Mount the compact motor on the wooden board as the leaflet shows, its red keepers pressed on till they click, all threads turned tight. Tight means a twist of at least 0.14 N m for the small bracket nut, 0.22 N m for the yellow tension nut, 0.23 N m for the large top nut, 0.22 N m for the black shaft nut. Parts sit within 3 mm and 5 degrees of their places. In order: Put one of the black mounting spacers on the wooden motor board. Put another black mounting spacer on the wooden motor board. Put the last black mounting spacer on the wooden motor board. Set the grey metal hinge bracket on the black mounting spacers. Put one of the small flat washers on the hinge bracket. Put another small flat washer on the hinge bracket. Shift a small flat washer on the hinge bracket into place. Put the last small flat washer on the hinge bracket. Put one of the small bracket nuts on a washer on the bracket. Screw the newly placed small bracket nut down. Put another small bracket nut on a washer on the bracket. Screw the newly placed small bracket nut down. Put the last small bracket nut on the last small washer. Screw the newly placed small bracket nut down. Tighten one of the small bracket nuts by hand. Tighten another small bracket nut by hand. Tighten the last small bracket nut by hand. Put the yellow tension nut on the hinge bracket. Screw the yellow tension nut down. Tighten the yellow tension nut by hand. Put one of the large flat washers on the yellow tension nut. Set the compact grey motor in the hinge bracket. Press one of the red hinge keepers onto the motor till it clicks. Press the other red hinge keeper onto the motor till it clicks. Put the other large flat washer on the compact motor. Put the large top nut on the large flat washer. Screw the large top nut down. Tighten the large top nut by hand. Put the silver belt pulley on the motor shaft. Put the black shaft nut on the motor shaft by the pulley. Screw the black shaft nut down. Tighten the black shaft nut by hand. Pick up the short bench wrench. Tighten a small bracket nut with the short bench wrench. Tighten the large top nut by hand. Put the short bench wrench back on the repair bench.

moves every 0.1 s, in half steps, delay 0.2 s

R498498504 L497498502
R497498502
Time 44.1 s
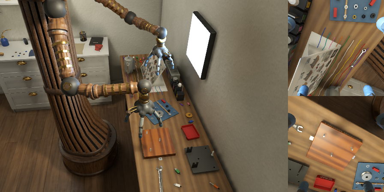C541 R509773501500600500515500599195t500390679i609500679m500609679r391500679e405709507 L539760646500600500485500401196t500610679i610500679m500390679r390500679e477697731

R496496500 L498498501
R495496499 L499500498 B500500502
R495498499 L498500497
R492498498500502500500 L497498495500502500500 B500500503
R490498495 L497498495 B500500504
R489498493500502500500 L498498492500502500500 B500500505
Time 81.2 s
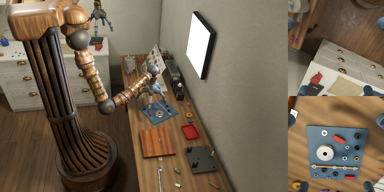C541 R524804588500600500514500599195t500390679i609500679m500609679r391500679e450759519 L410730743500600499484499401196t500610679i610500679m500390679r390500679e327597737

Re526528489 L498536497e503540501
Re540518473 L498538497e504542502
Re551510460 L498538497e502542503
Re554506458 L501536497e502542503
Re553504461 L499536498e504542502
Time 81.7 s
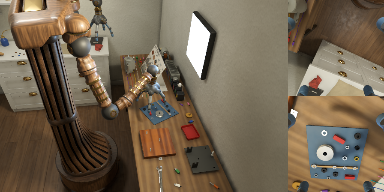C541 R524804588500600499514501599195t500390679i609500679m500609679r391500679e459768514 L410743743500600499484499401196t500610679i610500679m500390679r390500679e327610737

Re549504465 L498538497e504540502
R499500498e545504470 L498538497e503540501
Re543506474 L498536497e503540501
Re540508478 L498532497e502538499
Re536510483 L498528497e501536497
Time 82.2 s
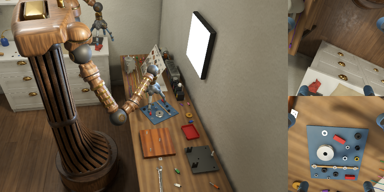C541 R524804588500600499514501599195t500390679i609500679m500609679r391500679e472769505 L410754743500600499484499401196t500610679i610500679m500390679r390500679e327621737

Re533510485 L498526497e502532499
Re529506487 L498526497e503530501
Re523502488 L499524498e502528503
Re518502491 L499520498e504522502
Re515502493 L498516497e504518502
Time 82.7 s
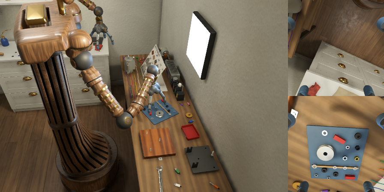C541 R524804588500600499514500599195t500390679i609500679m500609679r391500679e480771501 L410762743500600499484499401196t500610679i610500679m500390679r390500679e327629736

R498502497e513502494 L498514497e504516502
Re510502494 L498510497e504514502
L498506497e504510502
Le502508503
L499500498
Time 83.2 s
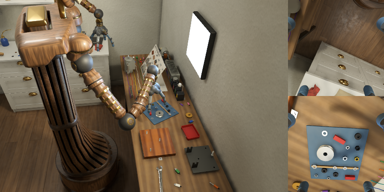C541 R524805587500600499514501599195t500390679i609500679m500609679r391500679e483772500 L410766743500600499484499401196t500610679i610500679m500390679r390500679e327633736

hold
hold
hold
Ri505500498r495500498
Ri515500494r485500494
Ri526500487r474500487
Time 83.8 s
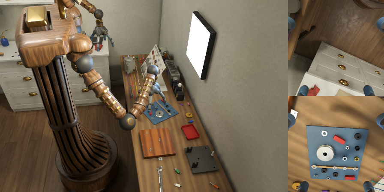C541 R524805588500600500514501599195t500390679i609500679m500609679r391500679e484772500 L410766743500600499484499401196t500610679i610500679m500390679r390500679e327633736

Ri529500482r471500482
Ri521500485r479500485
hold
Ri505500496r495500496
hold
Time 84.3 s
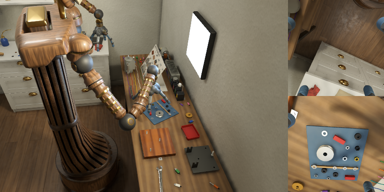C541 R524805587500600500514501599195t500390679i643500660m500609679r357500660e484772500 L410766743500600499484499401196t500610679i610500679m500390679r390500679e327633736

R499500498t500502500m500499500
R495510503t500507500m500493500e508490493
R490524511502498499500t500512500m500488500e514480484
R483540518502496499500t500511500m500489500e519472481
R474556527500496500500t500508500m500489500e526468484
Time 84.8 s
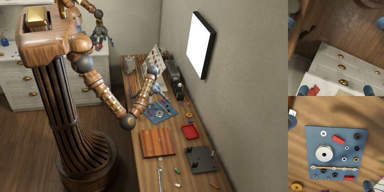C541 R524807589500600500514500599184t500398679i645500658m500602679r354500658e485770498 L410766743500600499484499401196t500610679i610500679m500390679r390500679e327633736

R470570535501494502500t500505500m500489500e536460490
R467580539503494501500t500505500m500489500e535466500
R468576536503494501500t500506500m500489500e514494512
R472566531503494501500t500507500m500489500e496516521
R477550523t500508500m500489500
